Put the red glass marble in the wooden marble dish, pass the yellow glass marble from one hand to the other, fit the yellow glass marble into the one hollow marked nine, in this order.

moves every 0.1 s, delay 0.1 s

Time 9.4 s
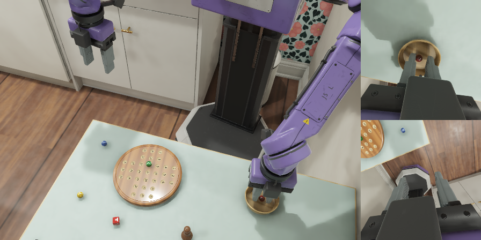C552 R452646411497600495412500547054e481556487 L552688344497600500402497518024e599588398

R489533440484498508500 L467478517503521515500
R489534437483498508500 L458482522503524517500e517506496
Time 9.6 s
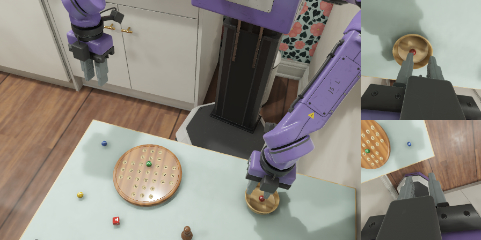C552 R450651402494599487411501546030e480560482 L548683346490599503404489527030e602586398

R488533436482498508500 L454485524503526519500
R489533436482497508500 L452487525504527519500
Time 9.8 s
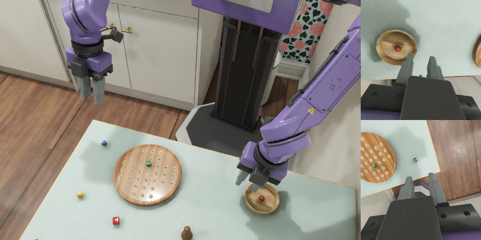C552 R448656391490597478411501545030e480565476 L541681350481598506411480540030e604586398

R489533436482497509500 L452487526504527520500
R489533436482497509500 L452487526504528520500
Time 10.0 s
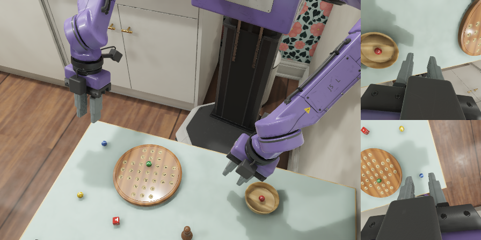C552 R446662381486594469410501544030e479571470 L533678354472595512421470553030e606589396

R488532437482498509500 L453487527504528520500
R489532437482498508500 L453487527504528520500
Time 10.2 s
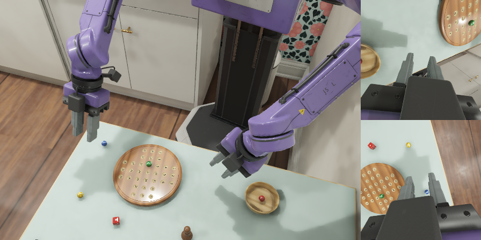C552 R444668370482590460409501542030e479578465 L525676358464591520435460564030e606592395

R490532439482498508500 L453486528504527520500
R491532446483497508500 L454486528504527520500
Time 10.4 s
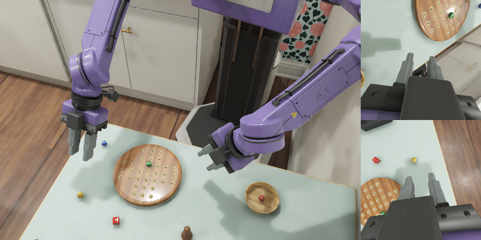C552 R442673360478585451409501541030e479588460 L517674363457586528451452573030e605596394

R493531455484497508500 L455486528504527520500
R495526469487498506500 L457487527504526520500
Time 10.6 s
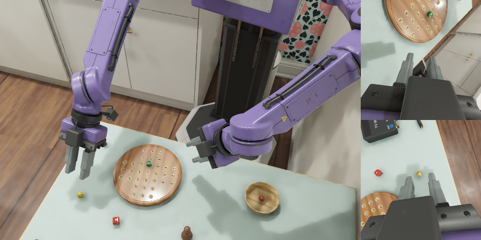C552 R441678351476579443408500540030e479599456 L509672367453580537468446578030e602600393

R498519482490499504500 L460487525504524518500
R499511491 L468490520503519515500
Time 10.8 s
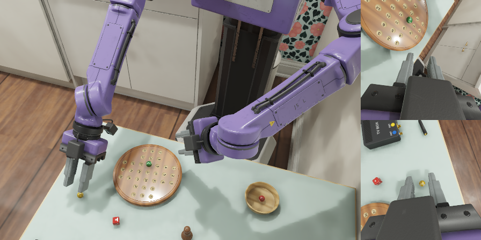C552 R440683346474574438408500539030e479609454 L502669372451574546487441580030e597605393

L477492515502514511500
R500501499498500501500 L488496509
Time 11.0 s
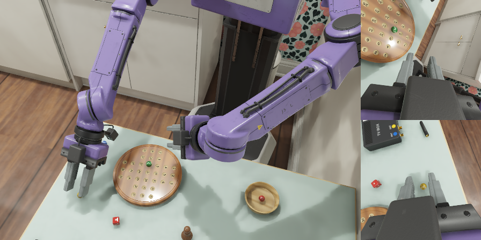C552 R440685345473572435408500538030e479612453 L497668375451569553501440580030e591609394

hold
L499499501500501501500
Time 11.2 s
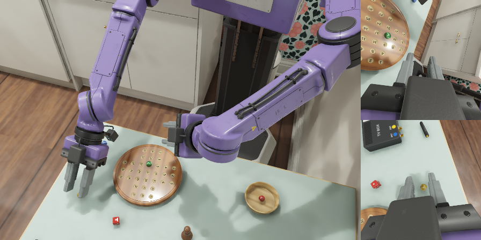C552 R440685344473571435408500538030e479613453 L495667377451567556507439579030e588611394

hold
hold
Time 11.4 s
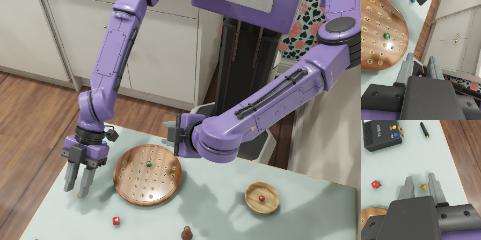C552 R440685344473571435408500538030e479612453 L495667377451567556507439579030e588611394

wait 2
R500504500
R499508500
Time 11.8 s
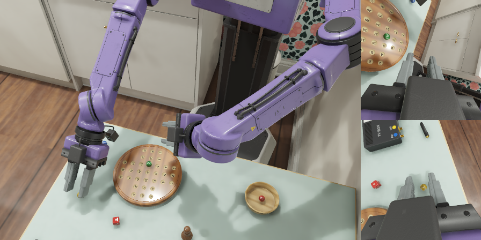C552 R440685344473571435408500538030e479612453 L495667377451567556507439579030e588611394

R499514500
R498516500
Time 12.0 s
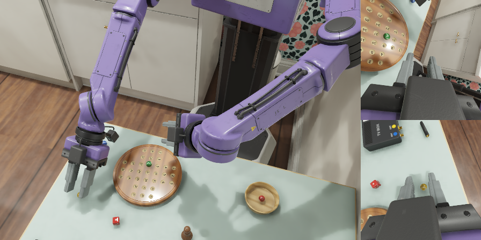C552 R440686344473571435408500538030e479614453 L495667377451567556507439579030e588611394

R499515500
R499510500
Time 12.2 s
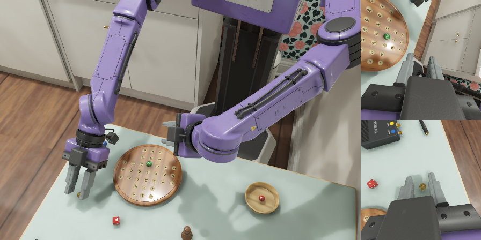C552 R439689344473571435408500538030e479616453 L495667377451567556507439579030e588611394

hold
hold
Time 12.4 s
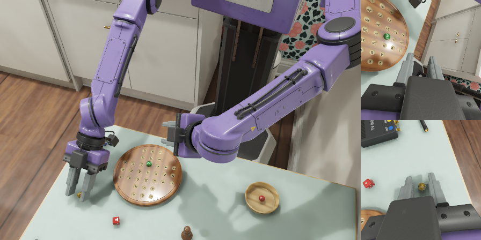C552 R439691344473571435408500538030e479619453 L495667377451567556507439579030e588611394

hold
R501500500500500500482
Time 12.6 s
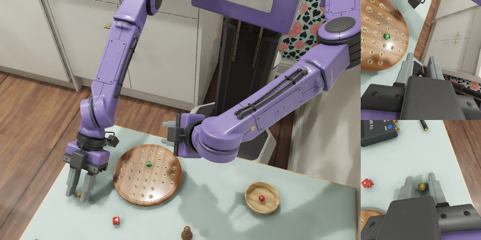C552 R439691344473571435408500538030e479619453 L495667377451567556507439579030e588611394

hold
hold
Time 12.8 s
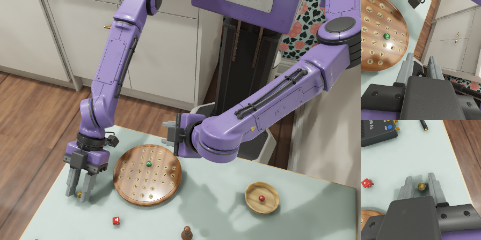C552 R439691344473571435408500539022e479619453 L495667377451567556507439579030e588611394

hold
hold
R500500500500500500496
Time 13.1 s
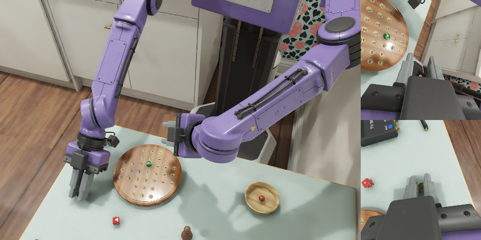C552 R439691344473571435408500538015e479619453 L495667377451567556507439579030e588611394

hold
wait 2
R500494500500500498500
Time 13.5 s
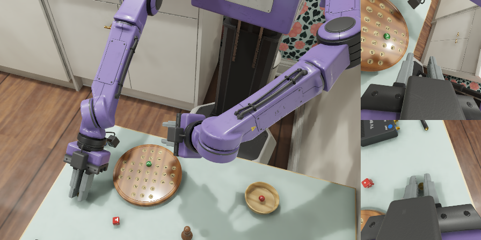C552 R439691344473571435408500538015e479620453 L495667377451567556507439579030e588611394

R501489501500501495500
R505482504500503489500
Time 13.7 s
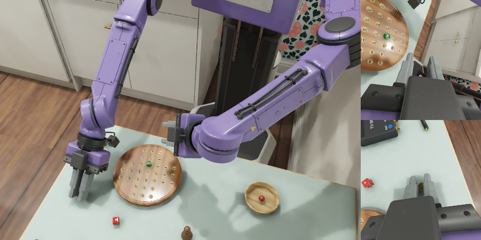C552 R439691344473571435408500539015e479619453 L495667377451567556507439579030e588611394

R511479508500505482500
R518480513500506476500
